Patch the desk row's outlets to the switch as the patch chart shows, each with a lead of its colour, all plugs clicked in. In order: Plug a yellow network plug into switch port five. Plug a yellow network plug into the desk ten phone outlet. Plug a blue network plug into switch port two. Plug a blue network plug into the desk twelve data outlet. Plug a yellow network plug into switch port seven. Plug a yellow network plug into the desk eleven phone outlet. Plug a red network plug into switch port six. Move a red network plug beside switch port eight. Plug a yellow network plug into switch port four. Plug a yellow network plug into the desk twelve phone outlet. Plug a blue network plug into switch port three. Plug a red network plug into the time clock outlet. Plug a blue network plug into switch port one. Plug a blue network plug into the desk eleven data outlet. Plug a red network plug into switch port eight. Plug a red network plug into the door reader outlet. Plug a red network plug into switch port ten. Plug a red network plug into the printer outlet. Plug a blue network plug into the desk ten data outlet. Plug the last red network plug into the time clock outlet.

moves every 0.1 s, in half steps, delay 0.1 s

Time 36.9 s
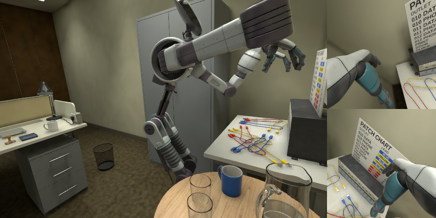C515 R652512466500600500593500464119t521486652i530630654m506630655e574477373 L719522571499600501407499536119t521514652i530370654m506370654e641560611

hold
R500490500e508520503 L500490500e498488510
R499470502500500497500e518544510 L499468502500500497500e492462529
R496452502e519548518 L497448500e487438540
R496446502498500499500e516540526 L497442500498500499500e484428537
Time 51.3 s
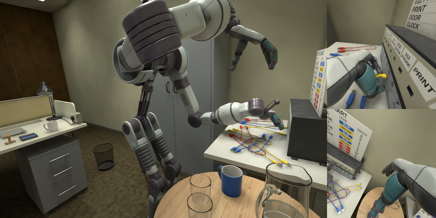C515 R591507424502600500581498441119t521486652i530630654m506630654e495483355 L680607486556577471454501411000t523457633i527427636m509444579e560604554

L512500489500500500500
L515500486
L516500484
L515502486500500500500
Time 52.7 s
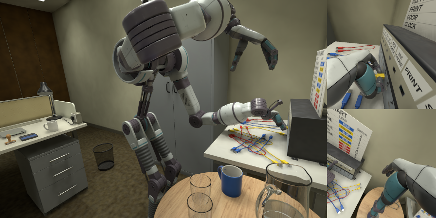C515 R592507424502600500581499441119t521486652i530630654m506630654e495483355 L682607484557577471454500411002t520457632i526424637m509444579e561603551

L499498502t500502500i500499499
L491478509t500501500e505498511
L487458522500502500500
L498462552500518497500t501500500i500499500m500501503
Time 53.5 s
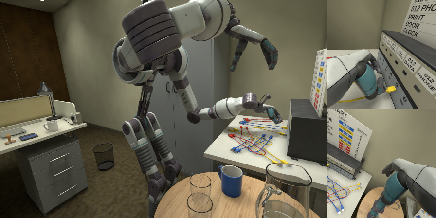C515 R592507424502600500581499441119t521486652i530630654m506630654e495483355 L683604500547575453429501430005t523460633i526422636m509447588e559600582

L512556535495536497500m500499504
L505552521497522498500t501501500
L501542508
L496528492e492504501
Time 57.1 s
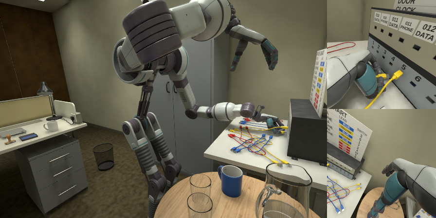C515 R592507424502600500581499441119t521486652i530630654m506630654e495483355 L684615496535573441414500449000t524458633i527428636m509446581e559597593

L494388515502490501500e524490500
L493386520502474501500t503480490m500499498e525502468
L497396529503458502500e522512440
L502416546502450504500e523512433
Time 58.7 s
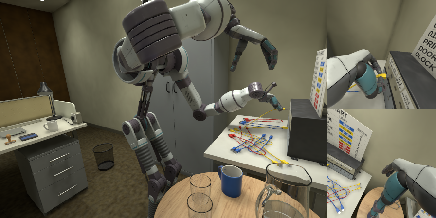C515 R592507424502600500581499441119t521486652i530630654m506630654e495483355 L694586513557576469452500412001t524457633i527428636m509444578e573596573

L511500491506496509500
L510500492
L509498494
L505498496
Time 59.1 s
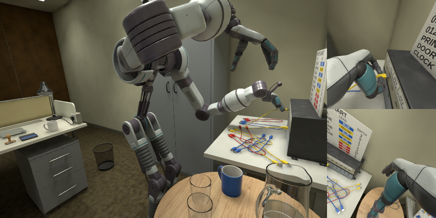C515 R592507424502600500581499441119t521486652i530630654m506630654e495483355 L697586511554579472453501412001t524457633i527428636m509444578e576595570

hold
hold
hold
L503500495
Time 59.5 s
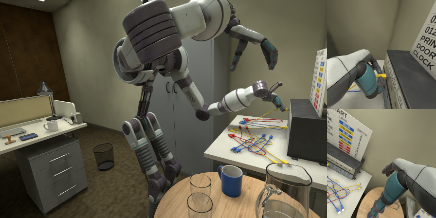C515 R592507424502600500581499441119t521486652i530630654m506630654e495483355 L697586511554579472453501412001t524457633i527428636m509444578e577595569

L507500493
L509500491
L510500490
L512498489
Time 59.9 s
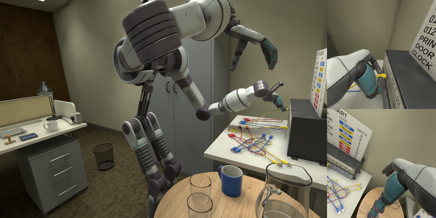C515 R591507424502600500581498441119t521486652i530630654m506630654e495483355 L698586510554579472454501411000t523457633i527428636m509444578e577594568

L514498488
L515500486
L515502486
L514502488500500500500
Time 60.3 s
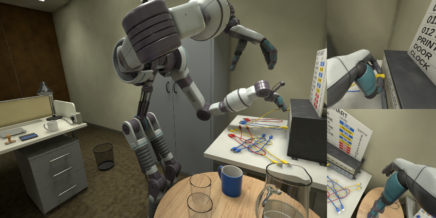C515 R591507424502600500581498441119t521486652i530630654m506630654e495483355 L699585509554579472454501411000t521456632i527428636m509444578e579594566

hold
hold
L503502495t504487495i503514493e504496505
L500502497500500500500t501497499i501504499
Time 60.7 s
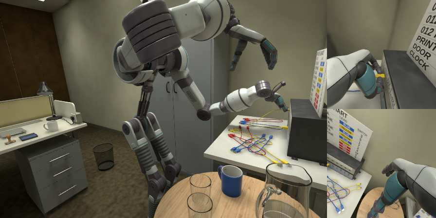C515 R591507424502600500581498441119t521486652i530630654m506630654e495483355 L700586509555579472454501411000t521456633i527428636m509444578e579594567

L500502497t500501500i499500500
Li499499500
Lt500502500
Li500500499
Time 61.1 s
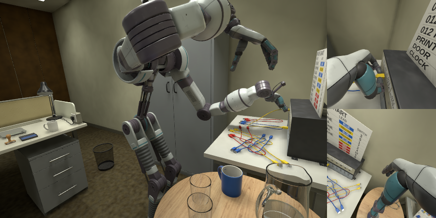C515 R592507424502600500581499441119t521486652i530630654m506630654e495483355 L699586508555579472454500411003t521458633i526425637m509444578e579594567

Lt500503500i500499499
Lt500501500i500498499
Ri499500500m500498500
Ri497500500m500476498
Ri494500500m500447482
Ri493500499m502434454 Li500501500
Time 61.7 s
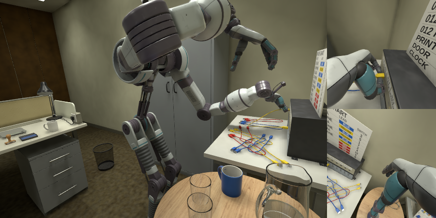C515 R592507424502600500581499441115t521486652i528630653m506614653e495483355 L699586508554579472454501411005t521459633i526423636m509444578e579594567

Rm503453449
Rm502480465 Lt502500500i500499500m500501506
Rm501495486 Li500499500
Rm500498492 Lt501500500m500501505
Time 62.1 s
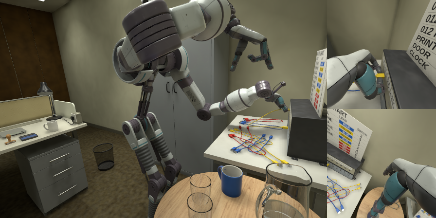C515 R592507424502600500581499441084t521486652i522626654m508555600e495483355 L699586508554579472454501411005t522459633i526423636m509445581e579594567

Ri500499500m500500494 L500498500t501500501i500501500m500500506
R486494492t500503501i500496501 L489484505m500500507
R460484480t500507501i500494500 L474462509t502500500m500500506
R439478469513498492500t500510501i499494499 L452438513m500500504e498500513
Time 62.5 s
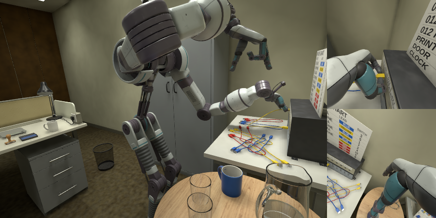C515 R590506423501600500581499441079t522488652i522619656m508555593e491482354 L698584509554579472454500411005t523459633i526424636m509446590e578594567

R426476463531494480500t500510501i500493499e363550465 L429422514e496500517
R425476457541492473500t500510500i500492499e333566471 L413420513500500500500t500502500i500499499e494502513
R431480459545492470500t500510500i500491500e318558485 L408424509500496497500e491504506
R439482465546494473500t500510500i500490496 L408428509497490493500i500499500e476516476
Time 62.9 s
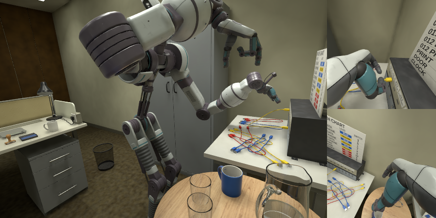C515 R575501415516596522583499444060t522501654i522610655m508555593e457493348 L682567512556578472454500411005t524460633i526423635m509446592e577594570

R447484471540494477500t500509499i501490490 L405432510494482488500e444538417
R453484472531494483500t500510494i502490485 L404436508491474481500m500500501e418548380
R459486474521496488500t501510487i502491485 L402440505493468475500e430536405
R471488482513498492500t502510483i502492491 L404442501495464472500e456518447
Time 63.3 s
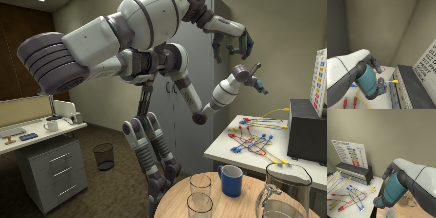C515 R564497410528584546585500448039t522515650i523595641m508555593e428497352 L662552515568569476467499405007t524461633i526422635m509446593e562603552

R487496494t502507486i502491496 L408448502495462472500e468510465
Rt501507492i501490499 L413450503495462469500e446514438
Rt500508497i501490500 L415454499497462469500e418518408
Rt500510499i501495500 L413454495501460467500e430512422
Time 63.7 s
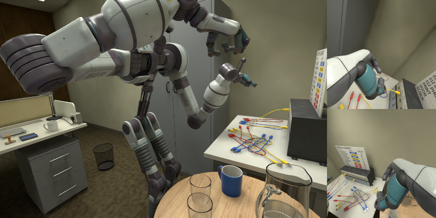C515 R562496409530582549586500448023t524526634i526583635m508555593e424496353 L643539517586551494494500400007t524461633i526422636m509446593e550606539

Ri500496500 L413450495504458466500e448504445
Rt500507500i500498500 L416452498504460466500e463500459
Rt500499500 L418452499507460466500e481498475
Rt500503498i501493497m500500497 L418454499510460468500e494498484
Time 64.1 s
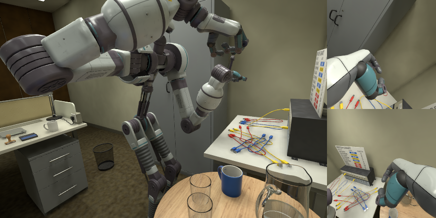C515 R562496409530582549586500448010t524536633i526578635m508555593e424496353 L624527517593528521522500403007t524461633i526422636m509446593e542606530

R502500501t500499500i500499500m501500500 L416454498512460469500e502498487
Rt500503500i500501500m500500501 L415452497513462470500
Rt500502500i500500501m500500501 L412450497515462471500e521496495
Rt501508497i501493497m500500496 L410446500517464473500e526494498
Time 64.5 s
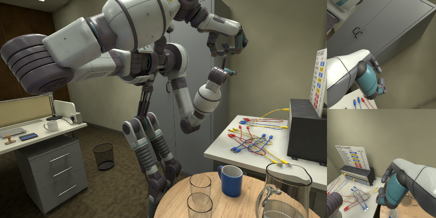C515 R562496409530582549586500448009t524536633i526576635m509554593e424496353 L605516518587505548549500413007t524461633i526422636m509446593e543605528

Rt500501500i500502500m500500501 L408446502517466475500e511496491
Rt500500501i499504501m500500502 L411448501515472481500e514494490
Ri499505502m500500502 L420452500511480488500e514494490
L433458502507486490500e512492489
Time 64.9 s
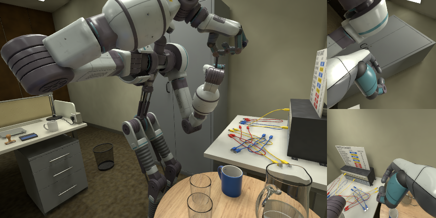C515 R562496409530582549586500448006t524539633i526577635m509554593e424496353 L584503519575486565566500425007t524461633i526422636m509446593e545604525

L447468502e514494490
L467480502e509496491
L486492500e503498495
hold
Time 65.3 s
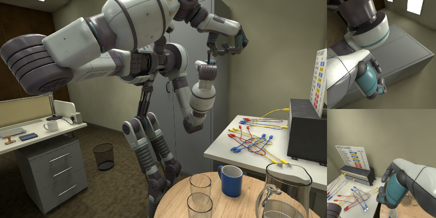C515 R562496409530582549586500448007t524539633i526577635m509554593e424496353 L574497520572483568569500427007t524461633i526422636m509446593e546603523

hold
hold
B500500502
B498502507
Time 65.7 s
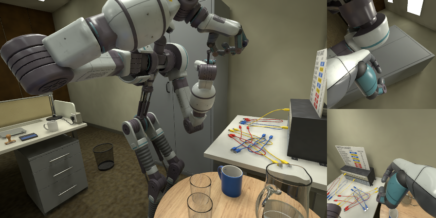C515 R562496409530582549586500448007t524539633i526577635m509554593e424496353 L574497520571482568569500428007t524461633i526422636m509446593e546603523

R500500500 B496505516
B494509526
L503500507 B492512536
B490514544
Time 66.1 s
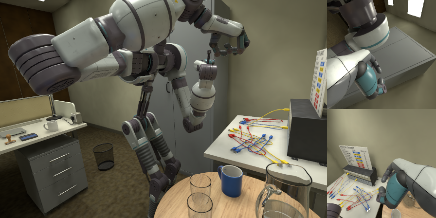C515 R568496417527582551589500453007t524539633i526577635m509554593e436496354 L574497529567482572573500432007t524461633i526422636m509446593e546603533

B489516551
B487518558
B485519564
B483521570
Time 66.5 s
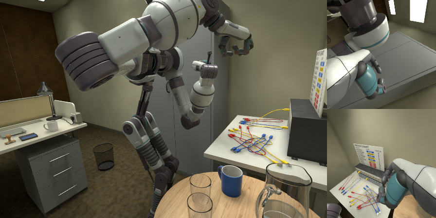C515 R583496442518582555595500469007t524539633i526577635m509554593e465496359 L571497554554482582583500445007t524461633i526422636m509446593e542603554

B482522574
B482523577
B482524579
B481524580
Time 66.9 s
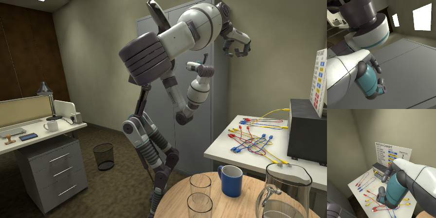C515 R597496482505582557600500491007t524539633i526577635m509554593e502496373 L560497587534482592594500465007t524461633i526422636m509446593e531603581

B481524580
B481524580
B482524577
B483523574
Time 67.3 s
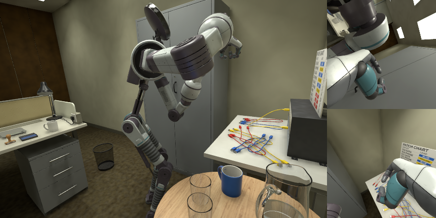C515 R601496526491582557599500516007t524539633i526577635m509554593e535496397 L539497619511482598599500489007t524461633i526422636m509446593e513603606

B484521569
B485519564
B486517558
B488516551
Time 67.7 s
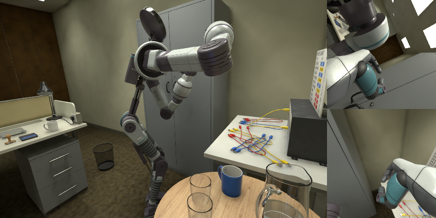C515 R597496563480582554593500535007t524539633i526577635m509554593e558496422 L517497641490482598600500510007t524461633i526422636m509446593e495604623

B490513543
B493511535
B495508526
B497505517
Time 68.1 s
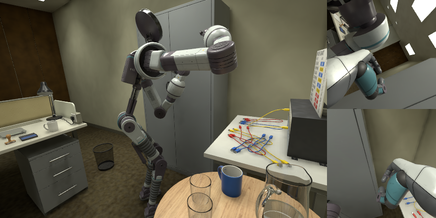C515 R590496584473582551588500547007t524539633i526577635m509554593e568496438 L501497652478482596598499522007t524461633i526422636m509446593e483604630

B498502508
hold
hold
hold
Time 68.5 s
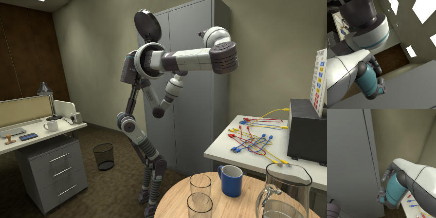C515 R589496587472582550587500549007t524539633i526577635m509554593e569496440 L498497654476482595597500524007t524461633i526422636m509446593e482603631

hold
hold
hold
hold
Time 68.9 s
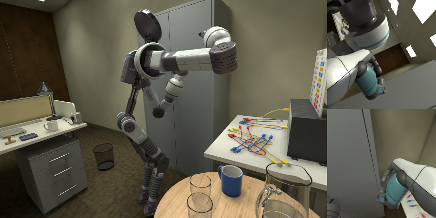C515 R589496587472582550587500549007t524539633i526577635m509554593e569496440 L498497654476482595597500524007t524461633i526422636m509446593e482603631

hold
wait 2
R502502501
R503502502
R505502503503502500500
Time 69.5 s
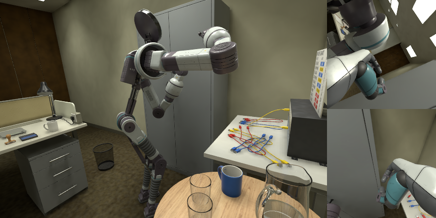C515 R589496588472582550587500549007t524539633i526577635m509554593e569496440 L498497654476482595597500524007t524461633i526422636m509446593e482603631

R508504506e504512505
R508506506501502498500e505514506
R510506507503504500500e504512505
R513506506503504500500e504514505
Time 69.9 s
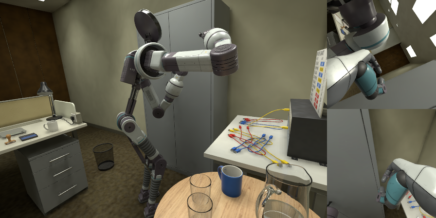C515 R591497589474581553588498547007t524539633i526577635m509554593e570499441 L498497654476482595597500524007t524461633i526422636m509446593e482603631

R514508508503504500500e505518506
R516508509504504498500e506522509
R516508509504504498500e506524509
R518510510506506499500e504522508
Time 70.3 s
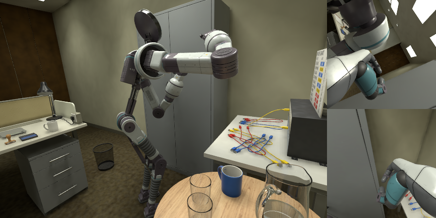C515 R594499591476580555590496544007t524539633i526577635m509554593e571503443 L498497654476482596597500524007t524461633i526422636m509446593e482604631

R520512509506506499500e503524507
R520512509506506499500e503528507
R521514508506508499500e501530508
R523516509507510500500e501534508
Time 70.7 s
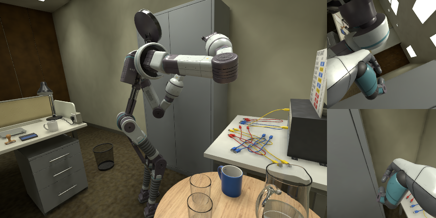C515 R599501593479577560592494539007t524539633i526577635m509554593e572509444 L498497654476482595597500524007t524461633i526422636m509446593e482603631

R526516508508510499500e499536509
R527516507508510499500e497540508
R528516505508510499500e496540509
R529522503507510500500e496544509
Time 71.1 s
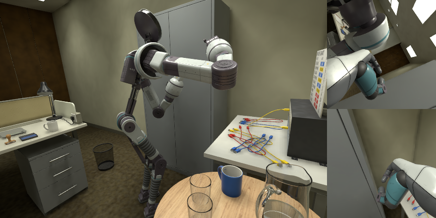C515 R605505595484573566594492532007t524539633i526577635m509554593e571517446 L498497654476482595597500524007t524461633i526422636m509446593e482603631

R529520501508512499500e493544507
R530522499510514500500e488546506
R532524496510514500500e485548507
R535526492510514500500e483550507
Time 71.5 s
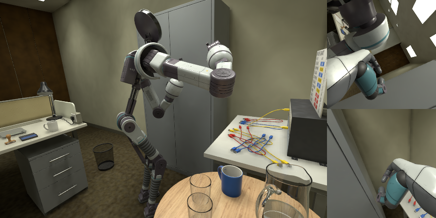C515 R613509594491569572597490522007t524539633i526577635m509554593e569527448 L498497654476482595597499524007t524461633i526422636m509446593e482603631

R536530491509514501500e481552506
R535530488509516501500e479550505
R536532484510518500500e475550504
R535534478510518500500e469554503
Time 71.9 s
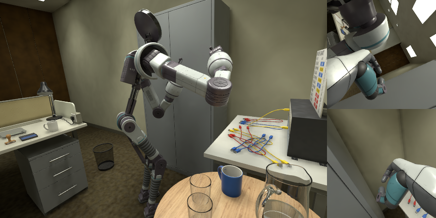C515 R621515592499563578599490510007t524539633i526577635m509554593e564538449 L498497654476482596597500524007t524461633i526422636m509446593e482604631

R536534474509520501500e467552502
R535538471507520500500e464550502
R534542465507520500500e461550500
R533544460506522502500e460550499
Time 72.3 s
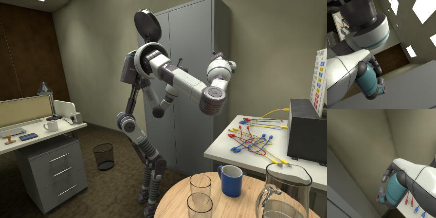C515 R629523585510558581599490495007t524539633i526577635m509554593e556549448 L498497654476482595597500524007t524461633i526422636m509446593e482603631

R534546455506522502500e457548499
R533544452506522499500e452546498
R529548447504522501500e449544496
R524550444504522501500e447542495
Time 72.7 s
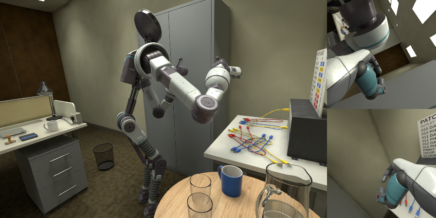C515 R637533574522555581597492479007t524539633i526577635m509554593e546559447 L498497654476482595597500524007t524461633i526422636m509446593e482603631

R524552441503524502500e446540494
R522552437502524501500e445536495
R518550432500522500500
R515552430500522500500
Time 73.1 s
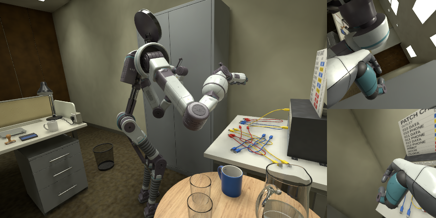C515 R642545559535554577592494462007t524539633i526577635m509554593e533566445 L498497654476482595597500524007t524461633i526422636m509446593e482603631

R512550428500524500500
R509550428497522500500e442524492
R504548427497522500500e445514488
R503546426497522500500e444514490
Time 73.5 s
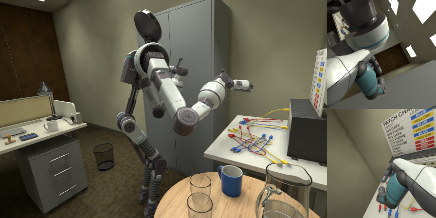C515 R644555543547554570585493448007t524539633i526577635m509554593e520571443 L498497654476482595597500524007t524461633i526422636m509446593e482603631

R498546426496520499500e444514493
R497544427496520499500e445512491
R494540428496518499500e447510492
R493536429494518501500e449508493
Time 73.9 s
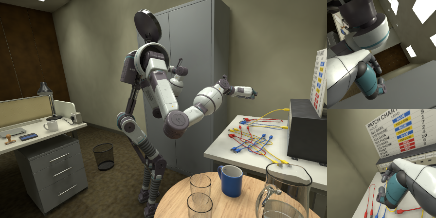C515 R644565526556556561577491437007t524539633i526577635m509554593e508573441 L498497654476482595597500524007t524461633i526422636m509446593e482604631

R489534432494516501500e453506494
R489530436494516498500e454502492
R488530440494514498500e456502494
R488524443494514501500e460500494
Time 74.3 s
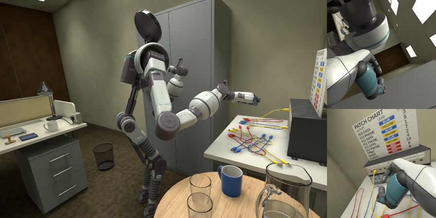C515 R642571511563558552569488429007t524539633i526577635m509554593e497574439 L498497654476482595597499524007t524461633i526422636m509446593e482603631

R486526446494512501500e463500496
R487518449494512498500e465498495
R488518455496510499500e469498495
R489514460496508499500e475498497
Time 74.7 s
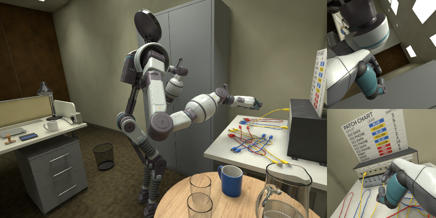C515 R639576499567560544563486424007t524539633i526577635m509554593e489573438 L498497654476482595597500524007t524461633i526422636m509446593e482603631

R490514466494508501500e478498497
R491512472497506500500e482498497
R493506475497506500500e484498499
R494506481e488498499
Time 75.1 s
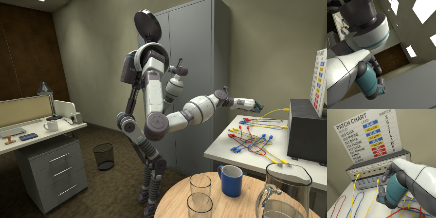C515 R637579492569561539559484421007t524539633i526577635m509554593e485572437 L498497654476482595597500524007t524461633i526422636m509446593e482604631

R495502489498502499500e493498500
R497506493
hold
hold
